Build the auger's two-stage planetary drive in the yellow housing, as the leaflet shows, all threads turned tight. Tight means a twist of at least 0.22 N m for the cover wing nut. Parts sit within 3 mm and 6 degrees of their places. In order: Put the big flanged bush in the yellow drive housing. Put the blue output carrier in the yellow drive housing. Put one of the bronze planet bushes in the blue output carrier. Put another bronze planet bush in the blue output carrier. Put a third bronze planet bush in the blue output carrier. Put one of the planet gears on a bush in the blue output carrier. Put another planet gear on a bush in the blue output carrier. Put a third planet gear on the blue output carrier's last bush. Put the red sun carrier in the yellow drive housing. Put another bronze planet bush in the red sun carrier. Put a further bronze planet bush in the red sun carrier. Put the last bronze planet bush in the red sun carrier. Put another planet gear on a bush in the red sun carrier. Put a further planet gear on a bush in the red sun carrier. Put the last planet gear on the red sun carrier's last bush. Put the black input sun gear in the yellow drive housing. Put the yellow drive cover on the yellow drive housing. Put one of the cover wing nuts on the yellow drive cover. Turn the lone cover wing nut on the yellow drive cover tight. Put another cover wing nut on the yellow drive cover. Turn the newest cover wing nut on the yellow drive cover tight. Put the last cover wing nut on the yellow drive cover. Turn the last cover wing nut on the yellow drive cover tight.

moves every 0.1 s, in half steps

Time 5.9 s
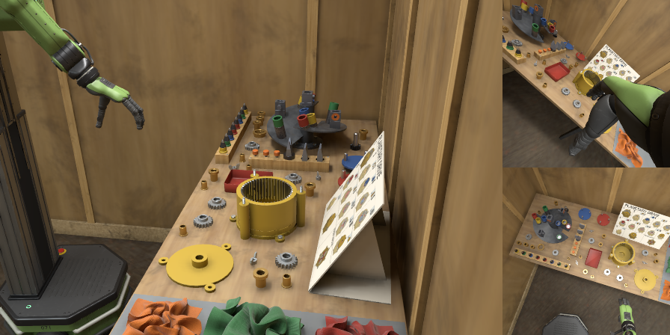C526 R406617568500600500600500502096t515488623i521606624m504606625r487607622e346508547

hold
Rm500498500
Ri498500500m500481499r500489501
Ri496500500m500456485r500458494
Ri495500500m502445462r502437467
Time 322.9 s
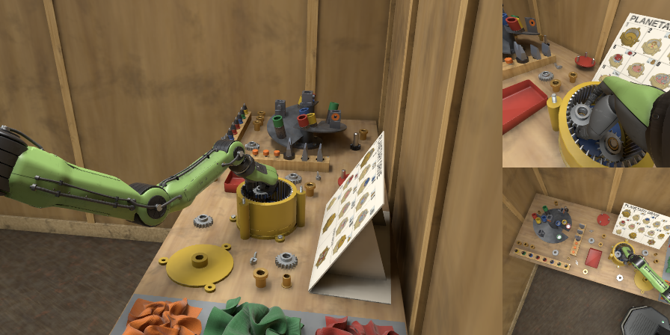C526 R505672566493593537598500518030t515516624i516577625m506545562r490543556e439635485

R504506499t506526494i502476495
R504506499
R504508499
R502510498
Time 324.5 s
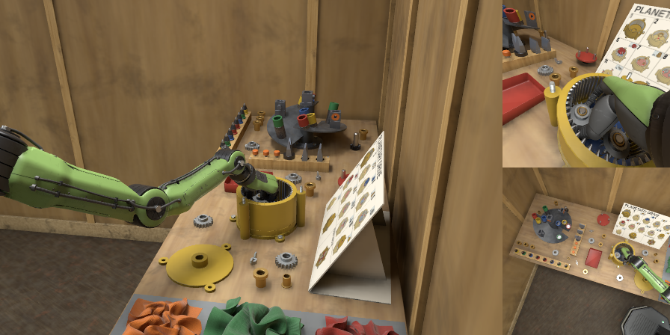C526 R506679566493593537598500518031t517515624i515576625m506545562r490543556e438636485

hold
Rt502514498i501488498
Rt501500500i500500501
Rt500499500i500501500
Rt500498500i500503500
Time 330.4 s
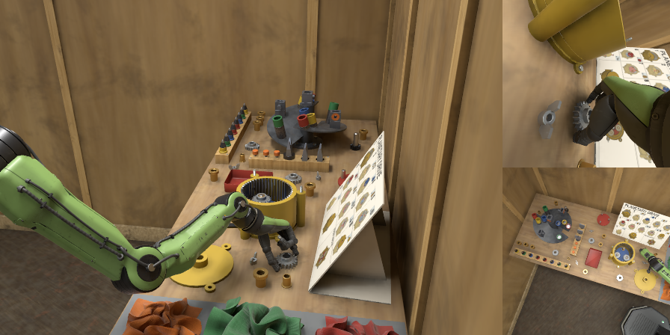C526 R520690508542585468562500579046t515505624i515589626m506544574r490540566e442650446

R500462502500504500500
R498464502500504500500
R492486499
R492508499
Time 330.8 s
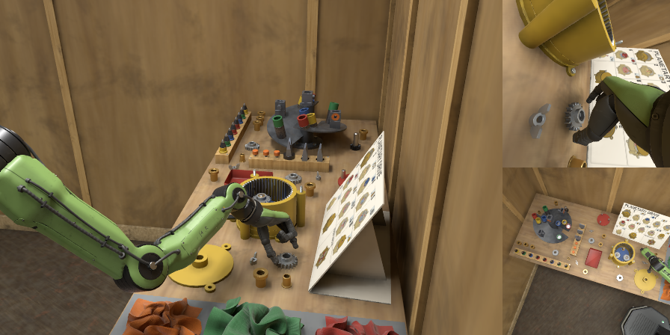C526 R519685508541585466564500577047t515505624i515589626m506544574r490540566e443649446

R496522499500496500500
R498528500
R500526500500496500500
R500516500
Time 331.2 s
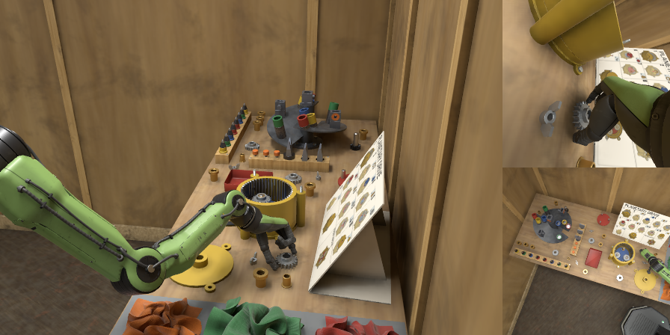C526 R519690508542585467562500579047t515505624i515589626m506544574r490540566e442650445

hold
hold
R500480500500502500500
R500460502500506500500
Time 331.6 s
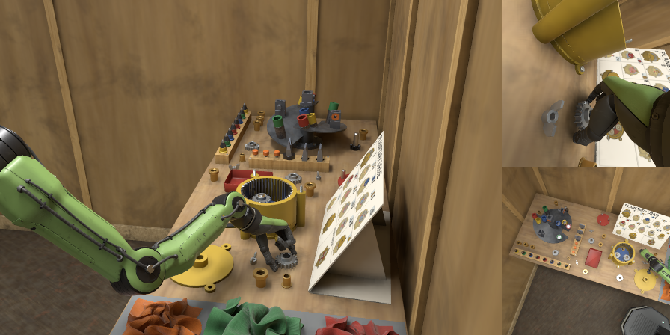C526 R519689508542585467562500579047t515505624i515589626m506544574r490540566e442650445

R492464501
R484484500
R486508498500498500500
R496522499500496500500
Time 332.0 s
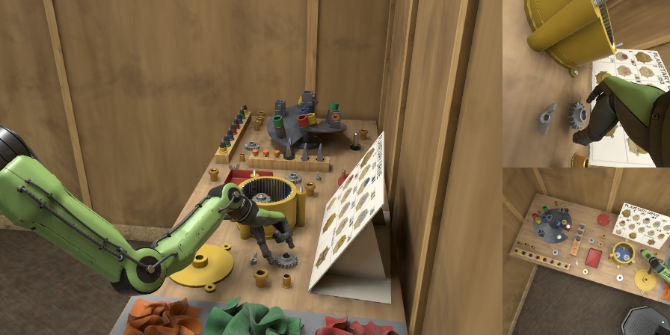C526 R517685508541585467563499578047t515505624i515589626m506544574r490540566e442650444

R500530500498494500500
R500528500
R498518500500498500500
hold
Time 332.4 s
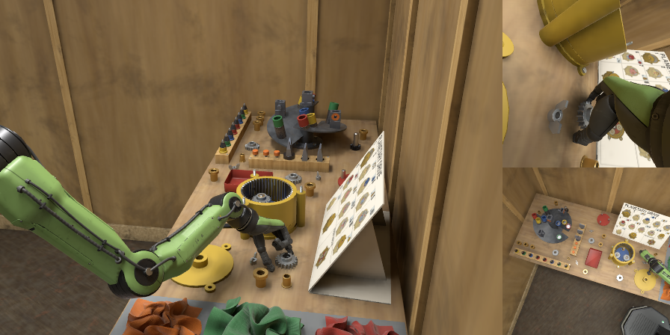C526 R517690508542585468561500580047t515505624i515589626m506544574r490540566e441651444

hold
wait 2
R508498501
R516496502500502500500i501499499
R518498502
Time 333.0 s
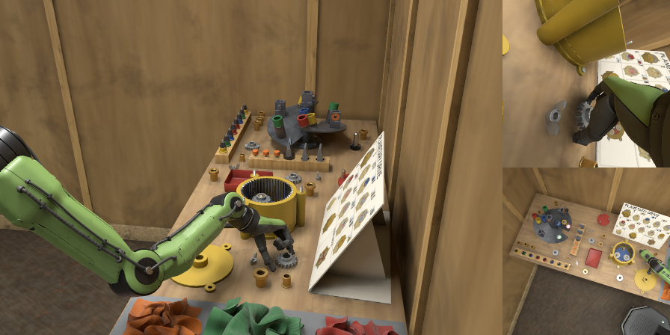C526 R518690508542585468561500579047t515504624i515589625m506544574r490540566e441651445

R514500500500502500500
R508500499i500501500
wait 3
R500500500
hold
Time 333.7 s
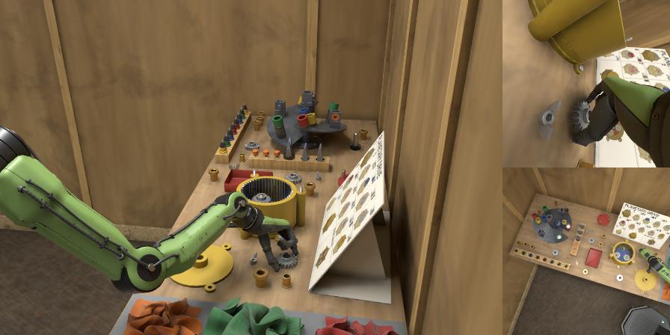C526 R520690508542585467562500579047t515504624i515589625m506544574r490540566e442650446

hold
Rt500505500i500493500
hold
Rt500505500i500493500
Rt500505500i500494500
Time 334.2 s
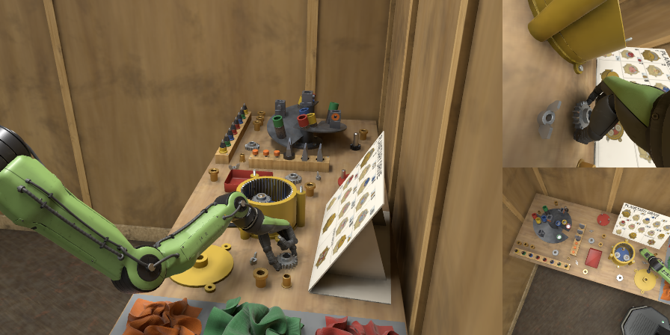C526 R520690508542585467562500579039t515509624i515582625m506544574r490540566e442650446

Ri500495500
Rt500504500i499495500
Rt501500500i500499500
Rt501509500i501490500m500500499r500500499
Rt501519498i502481497m500500497r500500497
Rt502525496i503476495
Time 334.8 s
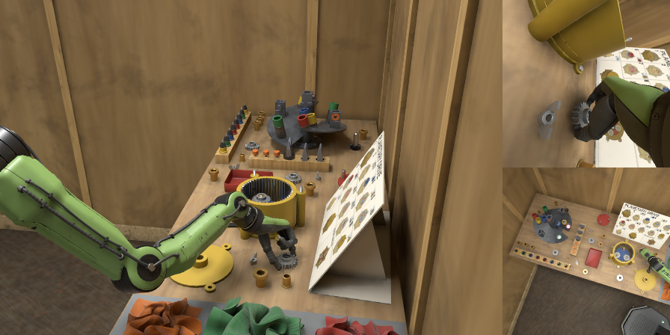C526 R520690508542585467562500579033t515512624i515577625m506544572r490540564e442650446

R500490500500502500500m500500497r500500497
R500470502500504500500t502526495i503476494m500500497r500500497
R498444512500506500500m500500497
R494422528m500500497r500500497
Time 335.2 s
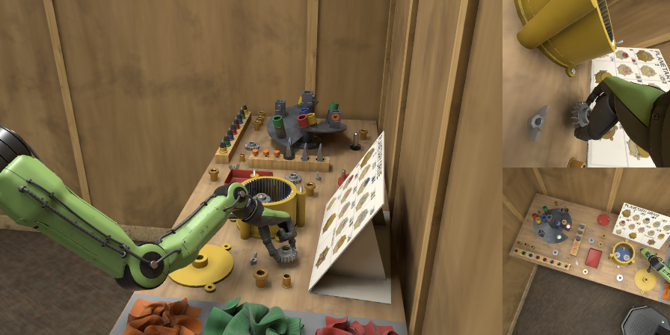C526 R520683510540585466564500577032t515513624i517577625m506544569r490540561e443649447

R490410543500500502500
R485408555499498504500m500500497r500501497
R480406558499496506500
R477404557501494504500m500500497r500501498
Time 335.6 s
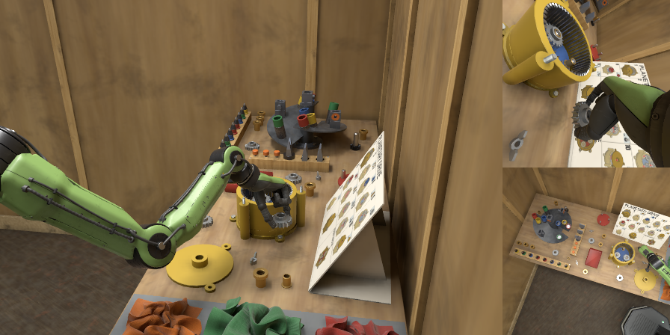C526 R516663521538586467562502578032t515513624i517577625m506544565r490541558e446644458

R473404555501490504500
R469408556499488504500
R465428566499482506500m500501499r500501499
R459462581499476506500
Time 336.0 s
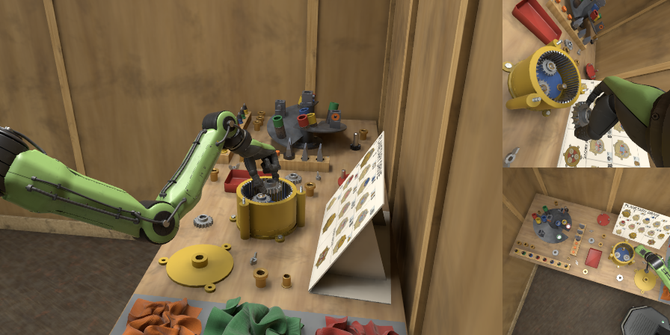C526 R510647534539588471553504585032t515513624i517577625m506544563r490542556e446638471

R454490593501472504500
R451500599502470502500
R447502598502470502500
R443500596502470500500
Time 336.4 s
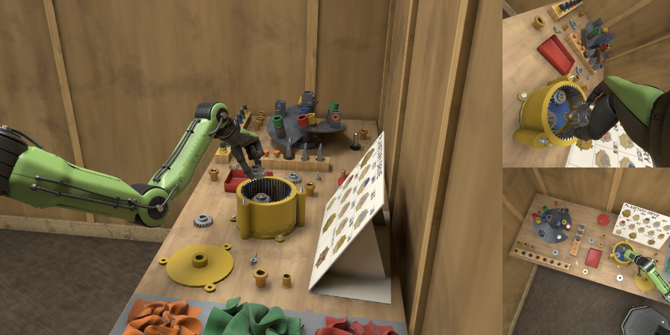C526 R499647555542589481533504594032t515513624i517577625m506545563r490542556e439635485

R439496595502470498500
R438492593502470498500
R434492590502470498500
R432494588502470496500
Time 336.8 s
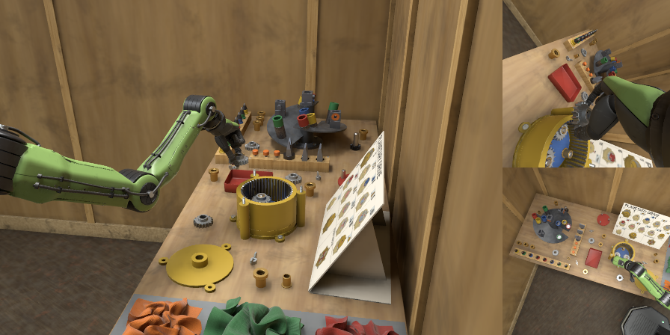C526 R486646574546588492512503599032t515513624i517577625m506545563r490542556e431631496

R431502586503470494500
R429512584503470494500
R429516580505472495500
R430516572505474495500
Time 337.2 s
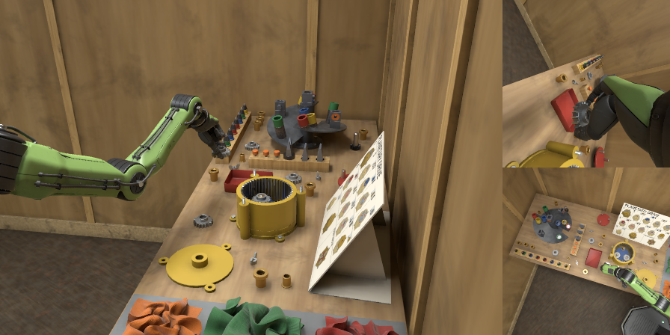C526 R472649592550586504491501600032t515513624i517577625m506545563r490542556e423628504

R440512559503478494500
R454506543503484494500
R471502524502490496500
hold
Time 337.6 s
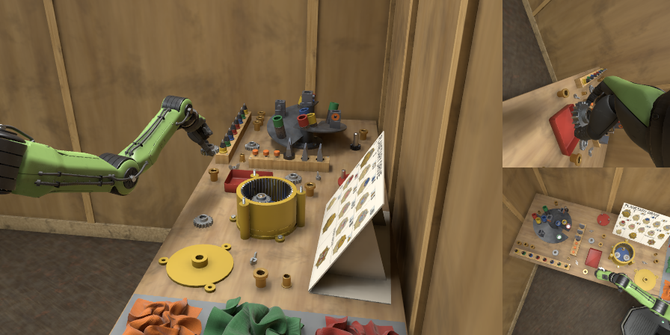C526 R464650600552585511480500598032t515513624i517577625m506545563r490542556e418627508

R496500501
hold
hold
B501500496
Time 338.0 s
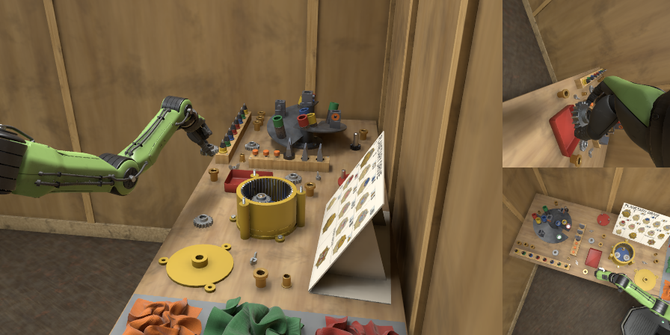C526 R464650600552585511480500598032t515513624i517577625m506545563r490542556e417627508

B504500484
B509500466
R504500497 B513499449
B516499438
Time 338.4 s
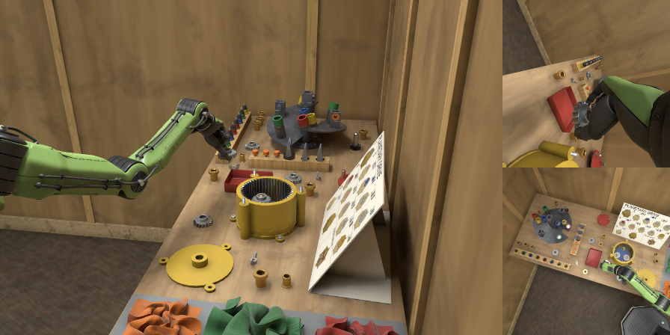C526 R483650588553585505491500600032t515513624i517577625m506545563r490542556e424627504

B517499432
R498496500 B518499432
B517499436
B514499446
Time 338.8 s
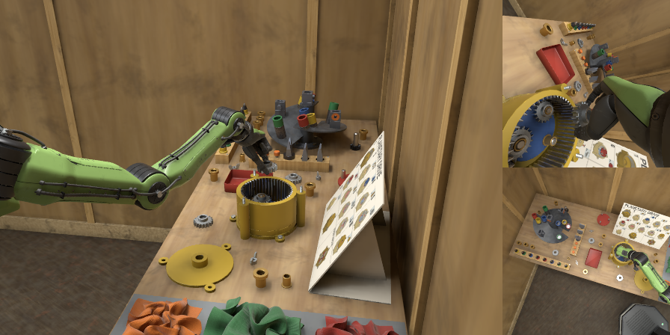C526 R512651565553585494511500599032t515513624i517577625m506545563r490542556e438627492

B510499459
Rt503525495i501476494r500501500 B506500477
R496494501
R496496503
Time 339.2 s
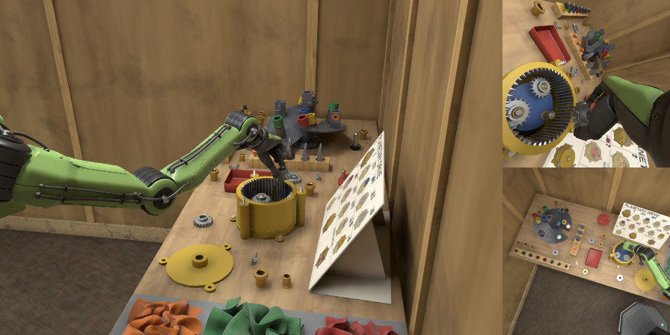C526 R520650556552585491516500599032t517513624i515577625m506545563r490543556e443627487

hold
hold
Rt499525496i503476495
hold
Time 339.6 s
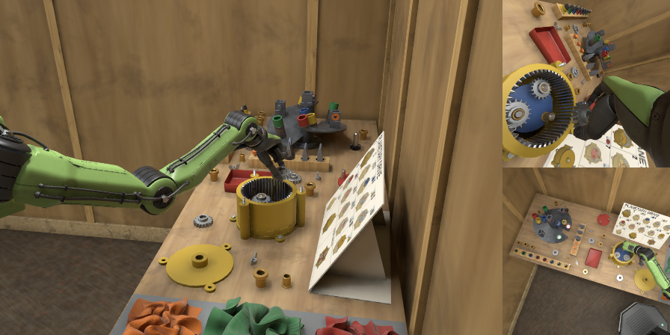C526 R519650557552585492516500599033t517513624i515577625m506545563r490543556e443627487

hold
R500498498
R501498494
R501498494
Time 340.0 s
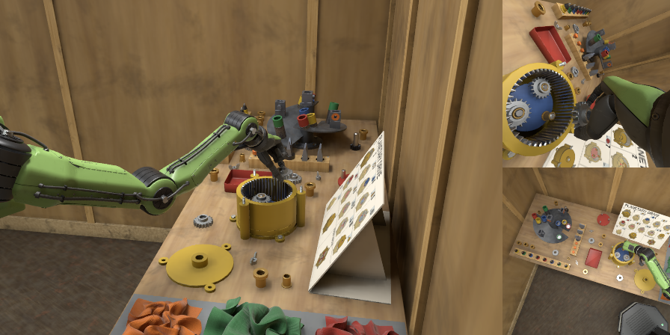C526 R520650556553585491516500599033t516513625i515577625m506545563r490543556e443627487

hold
hold
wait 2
R494514501500500502500
R490534503501502504500
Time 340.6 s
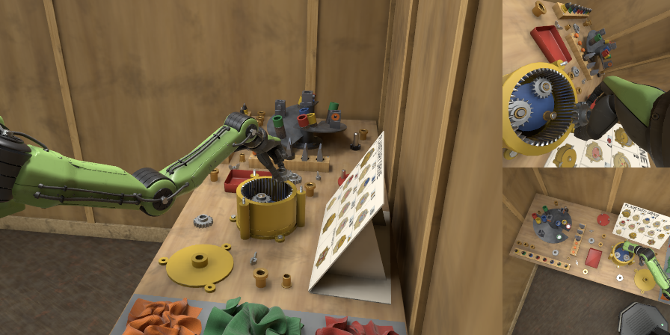C526 R519653556552585491517500599033t516513625i515577625m506545563r490543556e443628487

R487554506501502504500t500525495
R489562507501502504500
R494566503
R500560500
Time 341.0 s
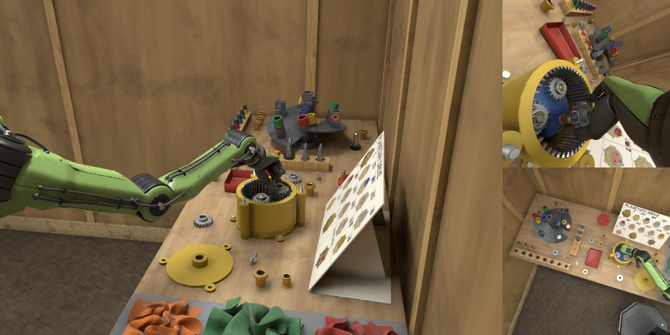C526 R517666557549586491518500598032t515513624i515577625m506545563r490543556e441631486

R506542499500502500500
R510524497
R510506499500502500500
R506502499
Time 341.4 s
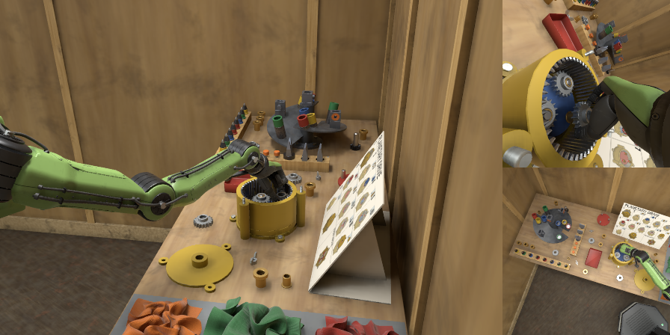C526 R519671557549587490519500598032t515513624i515577625m506545563r490543556e442630486

R504496501
hold
hold
hold
R500500500
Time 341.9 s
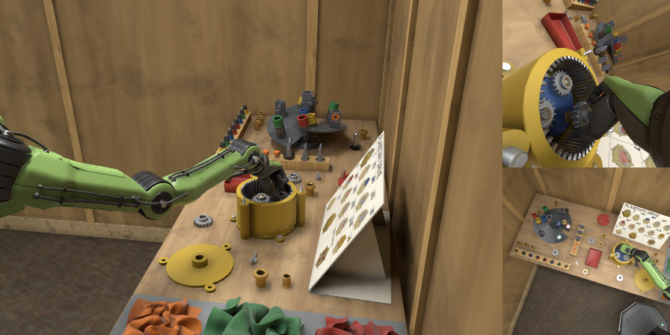C526 R520671557549587490519500598033t516513624i515577625m506545563r490543556e442629486

R500504500
R500506500t499525495i503475494
R500508500
R500508500
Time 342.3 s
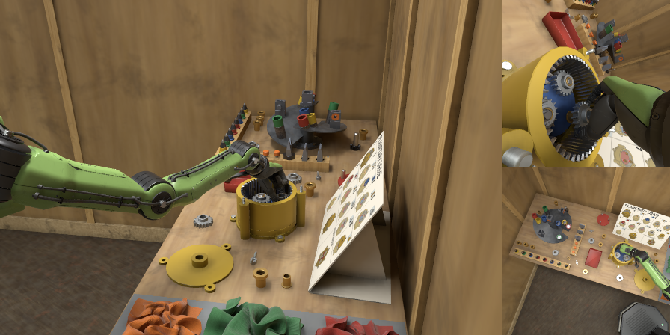C526 R520672557549587490519500598032t515513624i516577625m506545563r490543556e442629486

R502508502
R502508502
R502508500
R502510500500500498500
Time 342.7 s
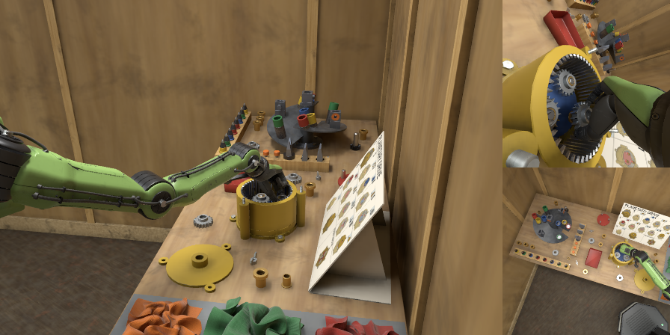C526 R519674557549586490519500598032t515513624i516576625m506545563r490543556e442629486

R502512500
R502512500500498498500
R500514500
R500518498498498498500
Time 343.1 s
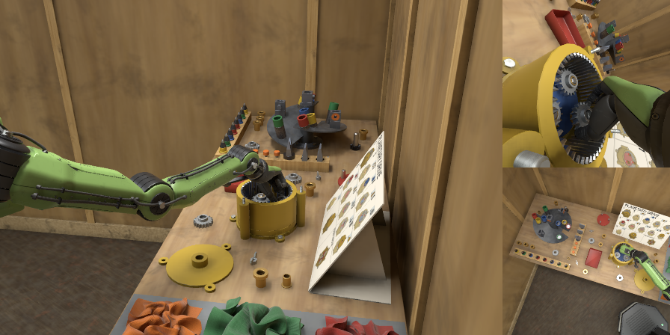C526 R519675557551586491519499598032t515513624i516576625m506545563r490543556e442630486

R502520498498498498500
R502524498
R504502501
Rt501525495i502478495
